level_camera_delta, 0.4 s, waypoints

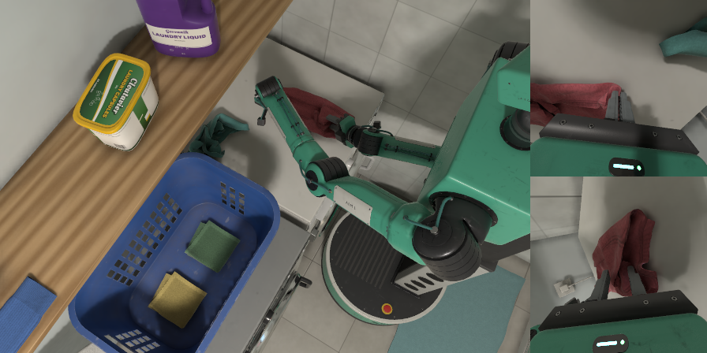R 220 1369 748, -50 55 67, 34 84 -43, 34. L 5 1362 790, 6 98 18, -86 -4 50, 3. Base. Camera 1403, -2 93 36, 100 2 0

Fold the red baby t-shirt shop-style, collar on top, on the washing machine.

R499500502500500500497 L500500500500500500497 B500500500
